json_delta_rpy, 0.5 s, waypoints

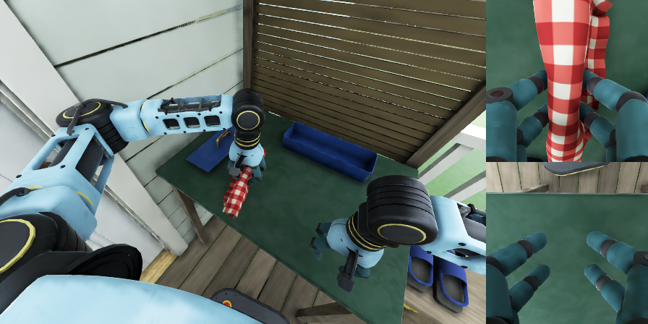R 303 -111 920, 1 0 -100, 19 98 0, 36, tips 18 -26 131, 19 26 131, -19 26 131, -19 -26 131. L 427 148 922, 0 0 -100, -2 100 0, 14, tips 19 13 132, 19 -17 132, -19 -16 133, -19 14 132. Base. Head 23 50. Camera 125 30 1365, 59 25 -76, 39 -92 0

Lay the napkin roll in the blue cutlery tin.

{"right": {"position": {"x": -0.1, "y": 0.1, "z": 0.0}, "index": {"index_x": 0.0, "index_y": 0.1, "index_z": 0.0}, "middle": {"middle_x": 0.0, "middle_y": 0.1, "middle_z": 0.0}, "ring": {"ring_x": 0.0, "ring_y": 0.1, "ring_z": -0.1}}, "left": {"position": {"x": 0.7, "y": 23.6, "z": 0.2}, "rotation": {"roll": -0.3, "pitch": 0.0, "yaw": -35.3}, "grip": 0.01, "thumb": {"thumb_x": -0.2, "thumb_y": -16.2, "thumb_z": -6.9}, "index": {"index_x": 0.0, "index_y": 25.1, "index_z": -11.0}, "middle": {"middle_x": 0.0, "middle_y": 24.8, "middle_z": -11.8}, "ring": {"ring_x": 0.0, "ring_y": -23.2, "ring_z": -10.6}}, "base": {"forward": 0.0, "left": -0.1, "turn_left": 0.0}, "head": {"pan": -0.1, "tilt": 0.1}}
